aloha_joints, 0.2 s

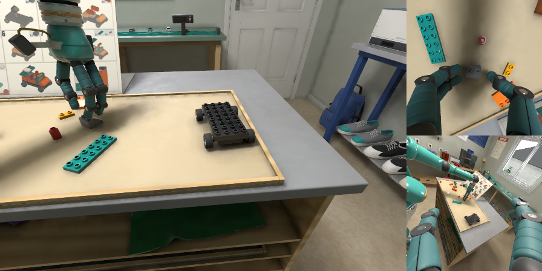R joints 11 56 53 139 124 -74 53, 290 -242 407, 45 86 -23, 84 -33 43, 126, tips 0 -75 146, 12 74 147, -12 74 147. L joints 68 47 -47 69 -109 102 95, 537 289 54, -14 5 -99, 42 91 -1, 46, tips 0 32 146, 12 -31 147, -12 -31 147. Torso joints 472. Base. Head 5 35. Camera 195 8 239, 81 7 -58, 9 -100 0
[1.188, 0.824, -0.812, 1.211, -1.906, 1.775, 1.666, 0.36, 0.000, 0.032, 0.146, 0.012, -0.031, 0.147, -0.012, -0.031, 0.147, 0.187, 0.983, 0.917, 2.418, 2.160, -1.284, 0.917, 1.00, 0.000, -0.075, 0.146, 0.012, 0.074, 0.147, -0.012, 0.074, 0.147, 0.472, 0.000, 0.000, 0.000, 0.090, 0.619]

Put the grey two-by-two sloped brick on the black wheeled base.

[1.187, 0.821, -0.814, 1.208, -1.908, 1.772, 1.665, 0.37, 0.000, 0.032, 0.146, 0.012, -0.031, 0.147, -0.012, -0.031, 0.147, 0.187, 0.983, 0.917, 2.418, 2.159, -1.284, 0.917, 1.00, 0.000, -0.075, 0.146, 0.012, 0.074, 0.147, -0.012, 0.074, 0.147, 0.472, 0.000, 0.000, 0.000, 0.090, 0.619]
